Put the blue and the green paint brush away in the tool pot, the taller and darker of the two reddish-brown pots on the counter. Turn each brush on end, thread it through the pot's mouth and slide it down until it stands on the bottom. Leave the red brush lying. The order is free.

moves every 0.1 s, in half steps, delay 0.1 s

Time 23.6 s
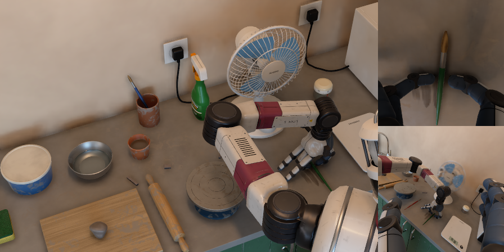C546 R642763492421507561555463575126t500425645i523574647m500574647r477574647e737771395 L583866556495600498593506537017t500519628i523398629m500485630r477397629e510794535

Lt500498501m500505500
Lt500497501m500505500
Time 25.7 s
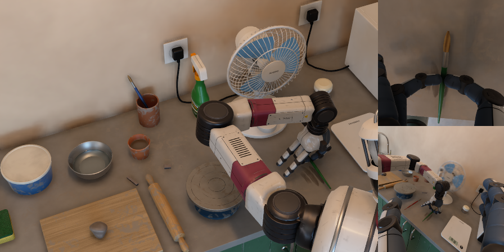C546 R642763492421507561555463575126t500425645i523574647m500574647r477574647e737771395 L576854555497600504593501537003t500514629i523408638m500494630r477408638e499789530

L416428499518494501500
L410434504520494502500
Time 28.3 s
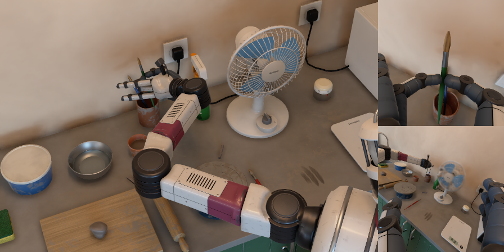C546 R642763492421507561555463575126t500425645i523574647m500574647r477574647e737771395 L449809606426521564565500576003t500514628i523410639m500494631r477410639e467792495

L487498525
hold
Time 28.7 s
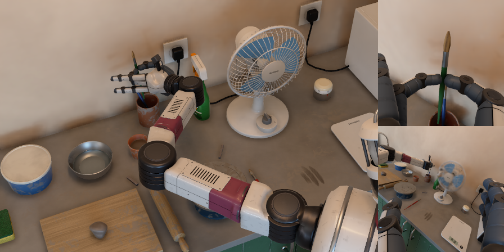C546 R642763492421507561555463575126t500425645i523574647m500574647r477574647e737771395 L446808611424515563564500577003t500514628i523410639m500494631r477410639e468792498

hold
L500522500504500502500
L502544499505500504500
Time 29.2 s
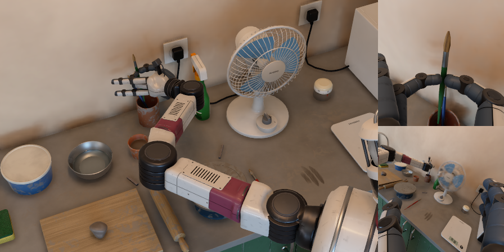C546 R642763492421507561555463575126t500425645i523574647m500574647r477574647e737771395 L446813610424512564564499577003t500514628i523410639m500494631r477410639e469792498

L500568500
L501566502
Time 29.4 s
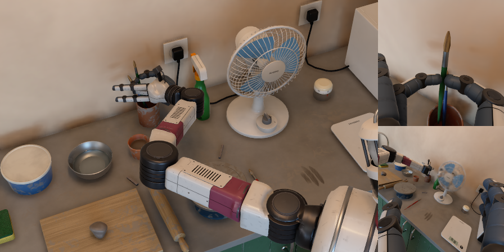C546 R642763492421507561555463575126t500425645i523574647m500574647r477574647e737771395 L446821611424512564564499577003t500514629i523410639m500494631r477410639e470793500

L498558501500498500500
L500548500
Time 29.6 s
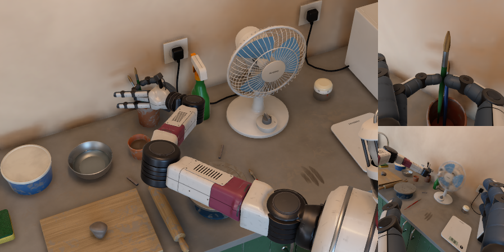C546 R642763492421507561555463575126t500425645i523574647m500574647r477574647e737771395 L446828611424512564564499577003t500514629i523410639m500494631r477410639e471794502

L500534500
L501522502
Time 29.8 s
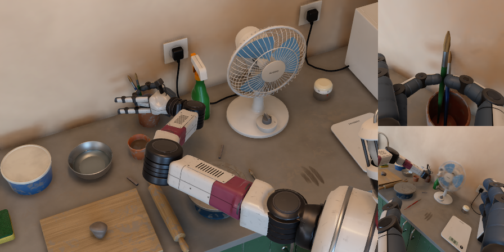C546 R642763492421507561555463575126t500425645i523574647m500574647r477574647e737771395 L446832611423511563563499577003t500514629i523410639m500494631r477410639e471794503

L500512500
hold
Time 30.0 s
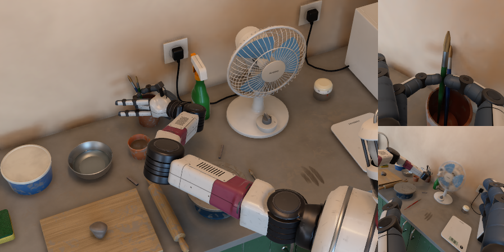C546 R642763492421507561555463575126t500425645i523574647m500574647r477574647e737771395 L446834611423512563564499577003t500514629i523410639m500494631r477410639e472795504

hold
hold
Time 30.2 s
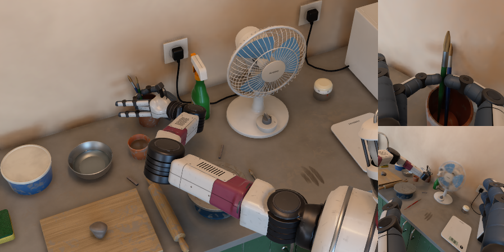C546 R642763492421507561555463575126t500425645i523574647m500574647r477574647e737771395 L446835611423512563564499577003t500514629i523410639m500494631r477410639e472795504

L500500500
Lt500498499m500502499
L502500499t500501500m500501500
L503500498t500502500m500498500
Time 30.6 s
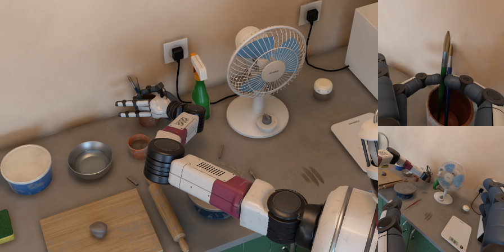C546 R642763492421507561555463575126t500425645i523574647m500574647r477574647e737771395 L446835611423512563564499577003t500514629i523410639m500493631r477410639e472795504

Lt500503500m500497500
L509494493t500504500m500495500
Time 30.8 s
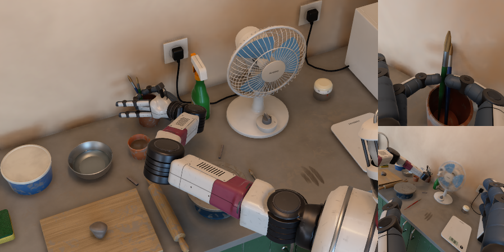C546 R642763492421507561555463575126t500425645i523574647m500574647r477574647e737771395 L446835610423512563563499577006t500515629i523410639m500492631r477410639e472795504

L525486480t500511501i500494496m500487500r500494496
L541470465496500495500t500516500i500491493m500481499r500491493
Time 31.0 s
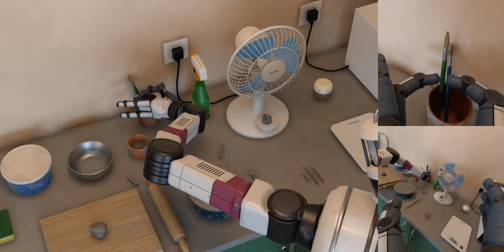C546 R642763492421507561555463575126t500425645i523574647m500574647r477574647e737771395 L449833609423512563563499577013t500519629i523409639m500488631r477409639e471794502

L554452455491500489500t500512500
L560438451489500486500t500506500i500494495r500494495
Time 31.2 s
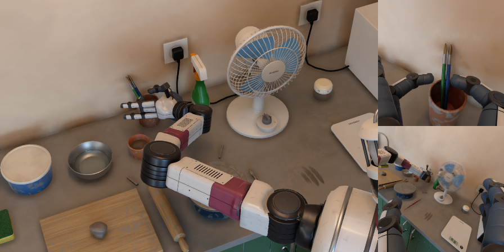C546 R642763492421507561555463575126t500425645i523574647m500574647r477574647e737771395 L454829604424516563563499577034t500528629i523403634m500476631r477403634e469793498

L560434451485500484500t500502500i500495496r500495496
L552442457486500485500
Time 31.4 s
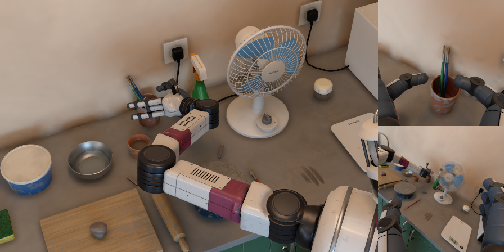C546 R642763492421507561555463575126t500425645i523574647m500574647r477574647e737771395 L460822599425524562564499577039t500529629i523400632m500473631r477400632e467793494

L540456467490500487500
L525472480494500492500i500499499r500499499
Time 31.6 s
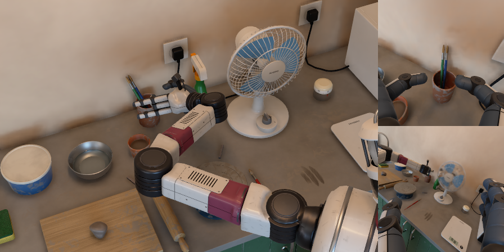C546 R642763492421507561555463575126t500425645i523574647m500574647r477574647e737771395 L464818596426528561564500577040t500530629i523399630m500472631r477399630e466792493

hold
L503496500
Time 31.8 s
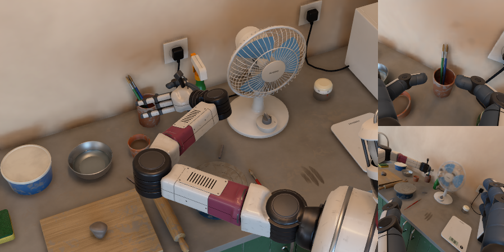C546 R642763492421507561555463575126t500425645i523574647m500574647r477574647e737771395 L466816594427531561564499577040t500530629i523399631m500472631r477399631e465792492

Li500498498r500498498
hold
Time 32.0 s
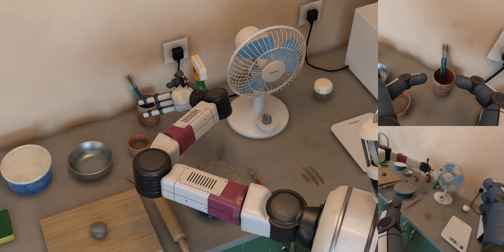C546 R642763492421507561555463575126t500425645i523574647m500574647r477574647e737771395 L466816594427531561564499577040t500530629i523399631m500472631r477399631e465792492

hold
hold
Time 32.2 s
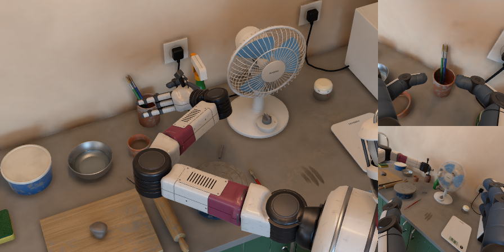C546 R642763492421507561555463575126t500425645i523574647m500574647r477574647e737771395 L466816594427531561564499577040t500530629i523399631m500472631r477399631e466792492

hold
hold
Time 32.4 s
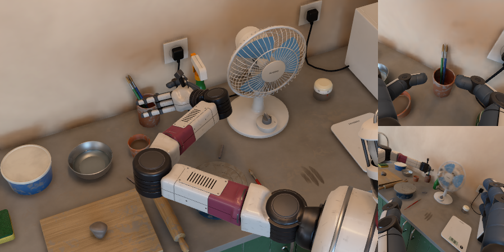C546 R642763492421507561555463575126t500425645i523574647m500574647r477574647e737771395 L466816594427531561564499577040t500530629i523399631m500472631r477399631e466792492

hold
hold
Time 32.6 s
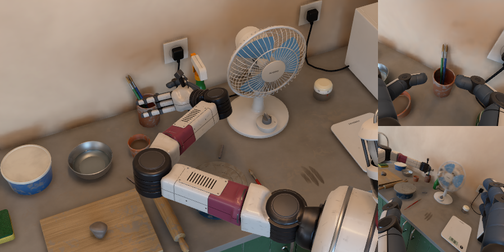C546 R642763492421507561555463575126t500425645i523574647m500574647r477574647e737771395 L466816594427531561564499577040t500530629i523399631m500472631r477399631e466792492

done
